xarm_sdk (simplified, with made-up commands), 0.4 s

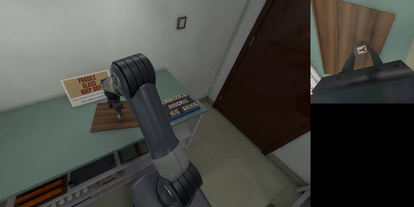R 552 106 920, 0 -1 -100, -99 -17 0, 46. Base. Head -26 47. Camera 13 119 1522, 61 -31 -73, -45 -90 0
arm.set_servo_cartesian([551.6, 106.0, 919.8, -179.9, -0.3, -80.2])
arm.set_gripper_position(356)
base.move(0.0, 0.0, 0.0)
head.move(-26.4, 46.7)

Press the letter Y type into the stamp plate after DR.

arm.set_servo_cartesian([553.5, 110.8, 911.9, -179.8, -0.2, -80.1])
head.move(-26.3, 46.7)
